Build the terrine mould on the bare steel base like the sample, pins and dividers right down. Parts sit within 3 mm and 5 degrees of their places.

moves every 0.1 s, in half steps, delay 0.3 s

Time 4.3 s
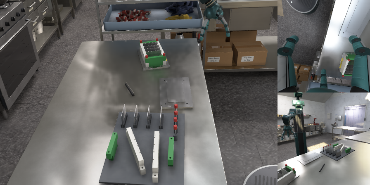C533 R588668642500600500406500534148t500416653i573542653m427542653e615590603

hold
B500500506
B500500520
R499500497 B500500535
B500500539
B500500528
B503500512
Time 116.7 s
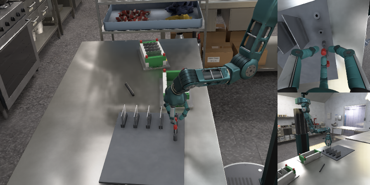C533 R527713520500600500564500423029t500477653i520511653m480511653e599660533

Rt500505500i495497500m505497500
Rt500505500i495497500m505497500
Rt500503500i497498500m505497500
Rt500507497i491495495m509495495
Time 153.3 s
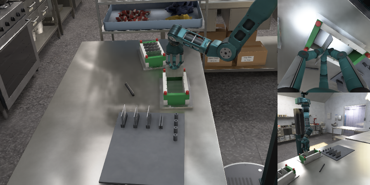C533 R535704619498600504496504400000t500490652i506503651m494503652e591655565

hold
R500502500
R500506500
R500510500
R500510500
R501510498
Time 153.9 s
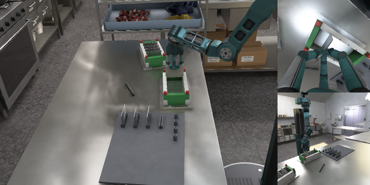C533 R535704620498600504496504400000t500490652i506503651m494503652e591655565

R501510498
R500510500
R500510500
R500510500
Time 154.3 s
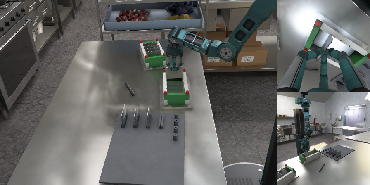C533 R535707619498600504496504400000t500490652i506503651m494503652e591655565

R500512500
R500510500
R500510500
R500510500
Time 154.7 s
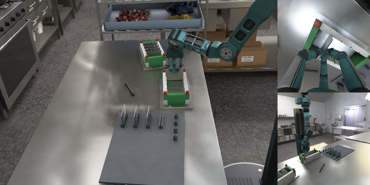C533 R535709619498600504496504400000t500490652i506503651m494503652e591655565

R500510500
R500510500
R500510500
R500510500
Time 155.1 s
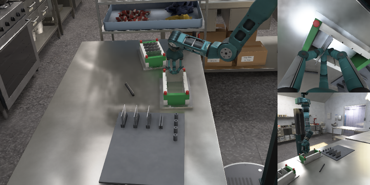C533 R535712619498600504496504400000t500490652i506503651m494503652e591655565

R500510500
R500510500
R500510500
R500508500
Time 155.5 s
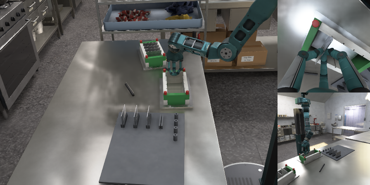C533 R535714619498600504496504400000t500490652i506503651m494503652e591655565

hold
hold
hold
Rt500506497i492496495m508496495
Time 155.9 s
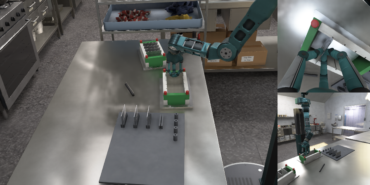C533 R535716620498600504496504400000t500490652i506503651m494503652e591655565

Rt500501500i499500500m501500500
Rt500499500i501500500m499500500
Rt500499500i501501500m499501500
Rt500498499i502501499m498501499
Rt500498499i502501499m498501499
Rt500495499i505503500m495503500
Rt500496500i505503501m495503501
Rt500499501
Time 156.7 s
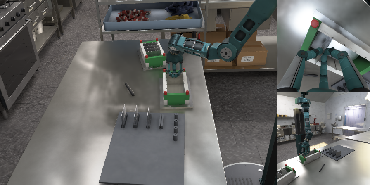C533 R535716619498600504496504400004t500487653i508505652m492505652e591655565

hold
Rm499501500
hold
hold
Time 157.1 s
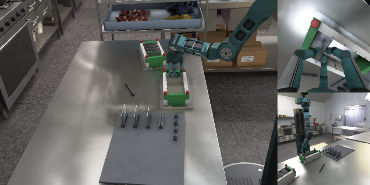C533 R535716619498600504496504400014t500483652i513507652m487507652e591655565

hold
hold
R500480500t500494500i505503501m495503501
R499458496t500493500i507504501m493504501
